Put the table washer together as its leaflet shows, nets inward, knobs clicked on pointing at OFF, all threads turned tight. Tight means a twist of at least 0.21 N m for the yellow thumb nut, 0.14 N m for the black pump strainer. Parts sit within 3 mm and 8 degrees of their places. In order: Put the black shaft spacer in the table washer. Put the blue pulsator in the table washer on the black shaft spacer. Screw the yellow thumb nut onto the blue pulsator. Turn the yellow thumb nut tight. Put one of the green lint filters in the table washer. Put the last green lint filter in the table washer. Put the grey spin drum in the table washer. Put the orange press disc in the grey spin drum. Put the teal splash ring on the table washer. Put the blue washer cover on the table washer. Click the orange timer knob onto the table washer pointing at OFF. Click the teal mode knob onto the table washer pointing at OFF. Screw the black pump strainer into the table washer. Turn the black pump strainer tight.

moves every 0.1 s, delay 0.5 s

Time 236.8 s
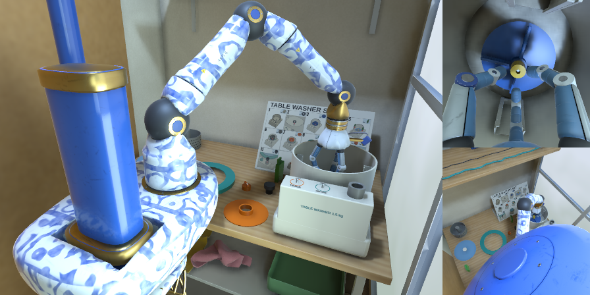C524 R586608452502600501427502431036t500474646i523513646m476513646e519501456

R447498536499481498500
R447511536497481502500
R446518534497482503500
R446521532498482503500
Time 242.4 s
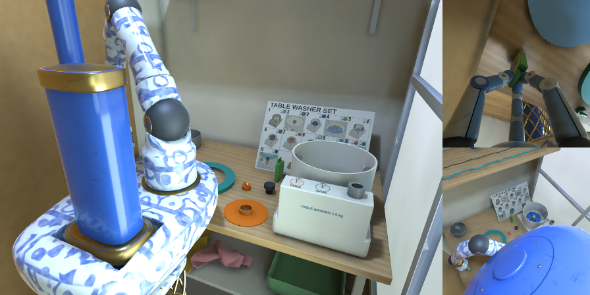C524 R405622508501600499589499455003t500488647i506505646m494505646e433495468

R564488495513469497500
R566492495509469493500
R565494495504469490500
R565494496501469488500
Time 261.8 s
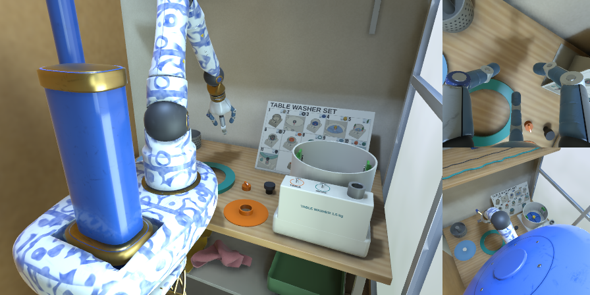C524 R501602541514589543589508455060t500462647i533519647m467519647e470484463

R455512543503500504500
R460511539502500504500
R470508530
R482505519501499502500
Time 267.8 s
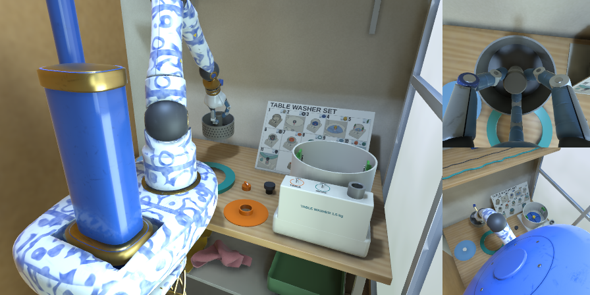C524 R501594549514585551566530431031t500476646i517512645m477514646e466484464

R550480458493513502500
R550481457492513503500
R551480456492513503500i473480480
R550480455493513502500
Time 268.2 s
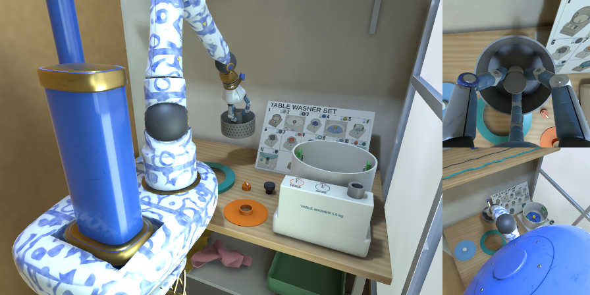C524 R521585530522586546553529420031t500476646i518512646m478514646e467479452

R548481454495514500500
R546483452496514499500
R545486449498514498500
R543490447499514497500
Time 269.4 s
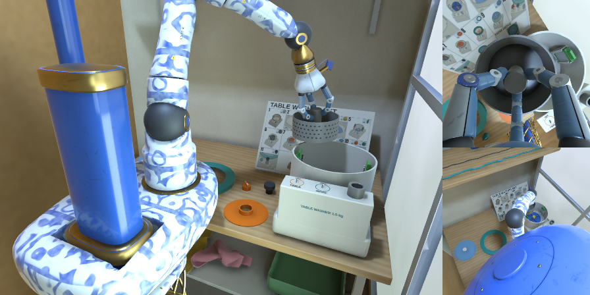C524 R578567469538591517499519402031t500476646i518511646m478514646e480479448

R498513499i473479480m529482480
R499505500
hold
hold
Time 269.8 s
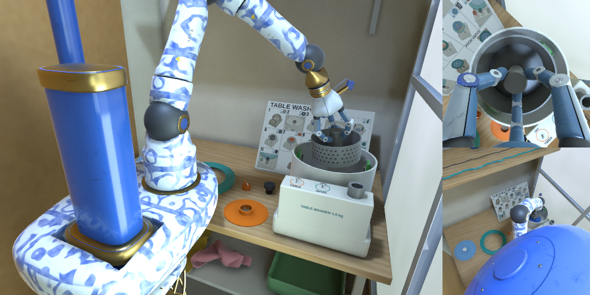C524 R587581452546587514482525405031t500476646i518511646m478514646e490481448

hold
hold
R499499500
hold
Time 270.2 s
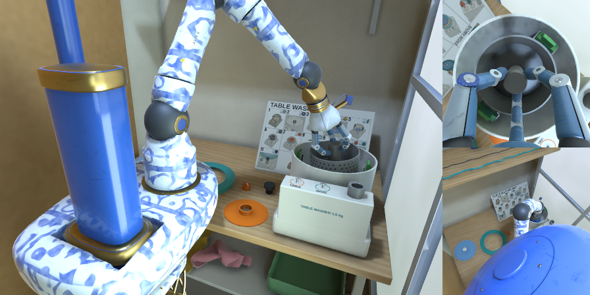C524 R587589451547587514480526405031t500476646i518511646m478514646e494482448

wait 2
R500505501499500503500
R501511501497500507500
R502516501496500509500t501526486m528481481
R501518501497500509500
R500515500498500506500
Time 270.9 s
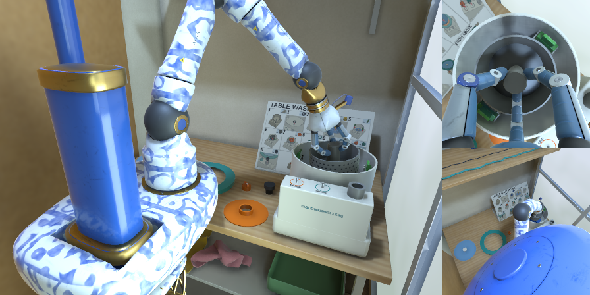C524 R586589451547587514480526405031t500476646i518511646m478514646e494482448

R500510500
R500505500
hold
hold
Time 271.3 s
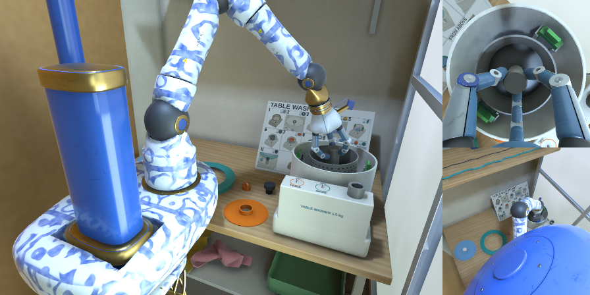C524 R587593451540591511478521405031t500476646i518511646m478514646e498486454

hold
R500502500
R500505500
R500506500
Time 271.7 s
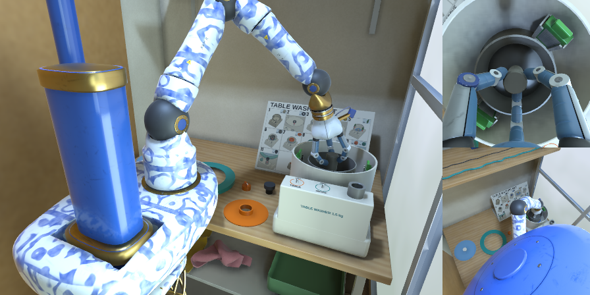C524 R586598451535593509477518404031t500476646i518511646m478514646e501489457

R500506500499500501500t501520491i479484487m522486488
Rt500507498i492494497m508495497
R500501500500500500500t500499500i501500500m499500500
Rt500499500i501500500m499501500
Rt500498500i501500500m498501500
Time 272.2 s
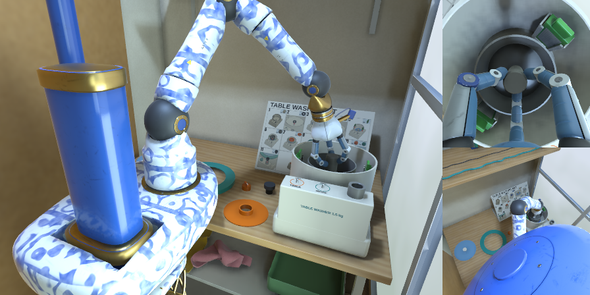C524 R587599451535593509477518404031t500476646i518511646m478514646e502489457

Ri501501500m498501500
Rt500495500i506503500m495502500
Rt500494500i509505500m494502501
Rt500495500i507504500m496501500
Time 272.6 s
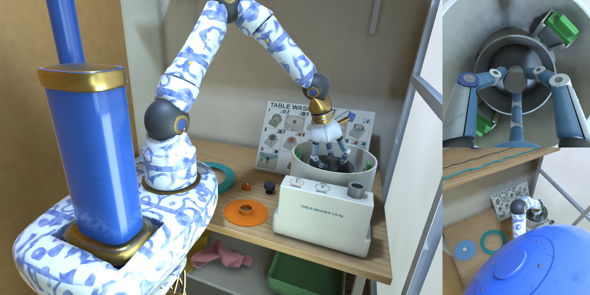C524 R587601451534594508477517404033t500475646i519512646m477514646e503490457

R500499500m499500500
R498494499
R495486499t500498500i502501500m499500500
R490475502t500492500i507504500m494503500e479490500
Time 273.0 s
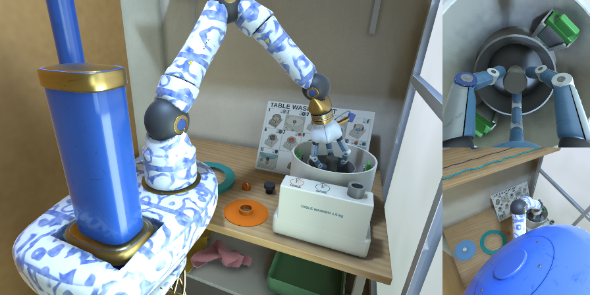C524 R586601451534594509477517404041t500471647i523513646m474516646e503490457

R484466506500499500500m493504500
R472466515499498502500
R460472525499496504500
R452484533498495507500
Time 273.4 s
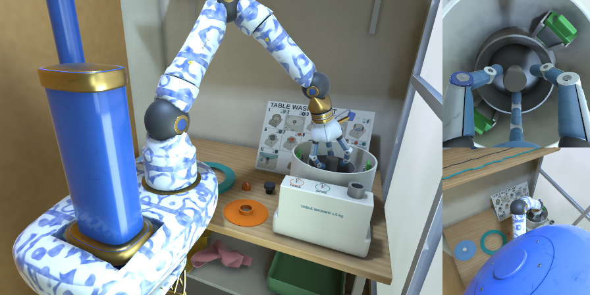C524 R586599451534594509477517404050t500467647i528517647m471517646e502490457

R448496534497495509500
R446507532497495509500
R445516529497495509500
R449528521497494508500
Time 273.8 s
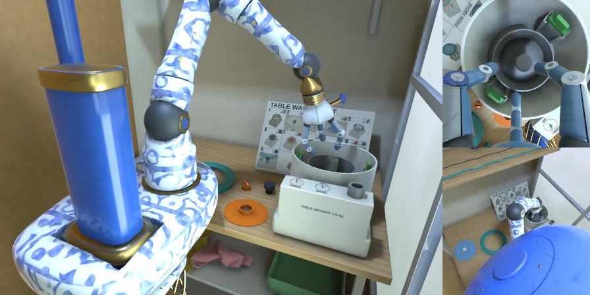C524 R577586455533594509478517404064t500460647i535520647m465520646e490484456

R456541512497494507500
R468551502498494507500
R478556496498493507500
R488557492497493508500
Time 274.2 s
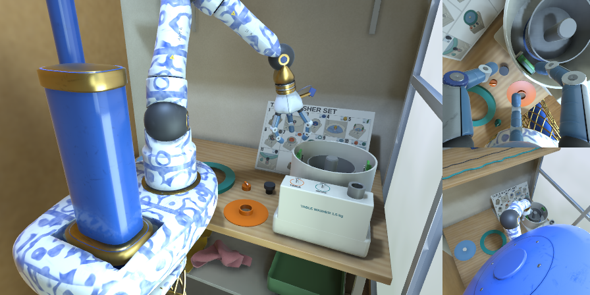C524 R555586469522597508484511402065t500459647i535520647m464521646e475480453

R495554490496494509500
R499541491497496508500
R501526494498497505500
R500513496
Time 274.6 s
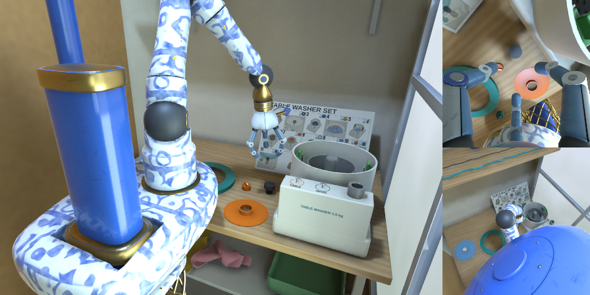C524 R538604472512599505492506401066t500459647i535520647m464521646e474482458

hold
hold
hold
hold
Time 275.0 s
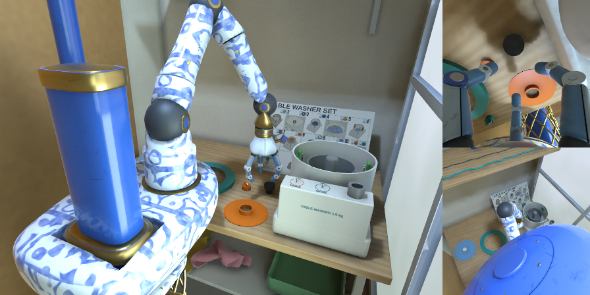C524 R535624469500600500499500400066t500459647i535520647m464521646e490492470

B493501500
B479504500
B463507499
B453508499
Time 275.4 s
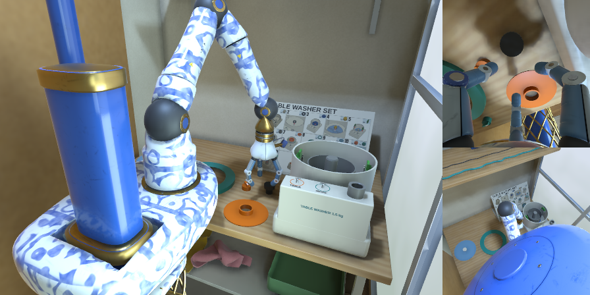C524 R535627468499600500500500400066t500459647i535520647m464521646e493494472

B451508499
B459507500
B472505500
hold
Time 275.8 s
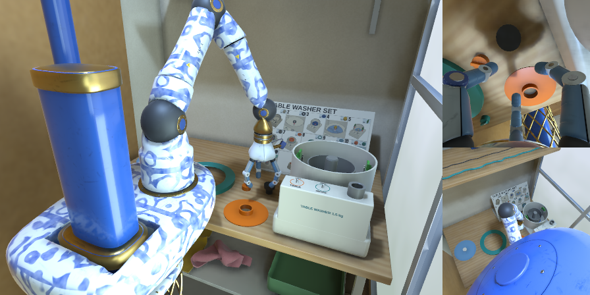C524 R532627464499600500500500400066t500459647i535520647m464521646e491494469

hold
hold
hold
hold
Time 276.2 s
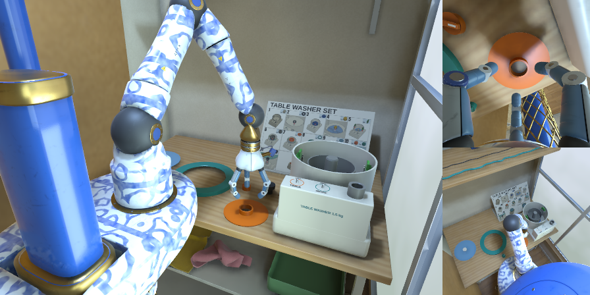C524 R521626448499600500500500400066t500459647i535520647m464521646e479494453

hold
R500506500
R500512499
R500519498
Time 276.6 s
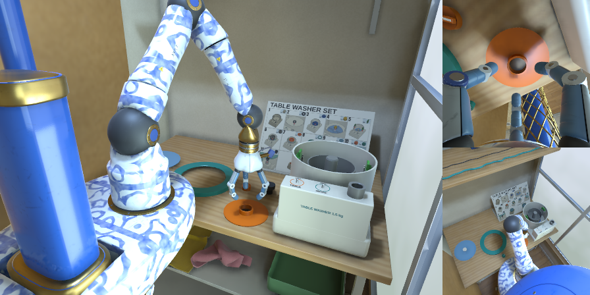C524 R521626447499600500500500400066t500459647i535520647m464521646e478494450

R500524498
R500523499500499500500
R500519500
R500515500
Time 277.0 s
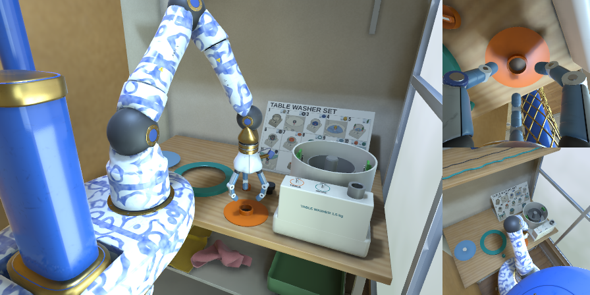C524 R520628447499600500500500400066t500459647i535520647m464521646e478495451

R500512500t500503500i498499500m502499500
R500506500t500505500i496497500m504498500
Rt500505500
R500501500t500505500i496498500m504498500
